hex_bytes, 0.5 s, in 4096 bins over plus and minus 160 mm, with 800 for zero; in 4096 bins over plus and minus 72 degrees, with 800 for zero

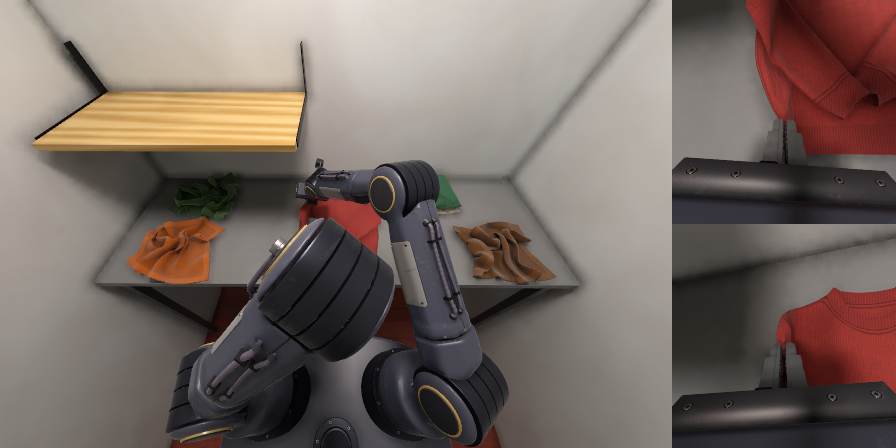R -104 613 608, -27 80 54, 96 26 10, 4. L -94 628 368, -16 83 54, 96 25 -10, 2. Base. Head 0 52. Camera 1468, 0 79 61, 100 0 0

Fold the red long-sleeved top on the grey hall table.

8459857458E081A896F208598F07A78E87EF893FFF800800800800800
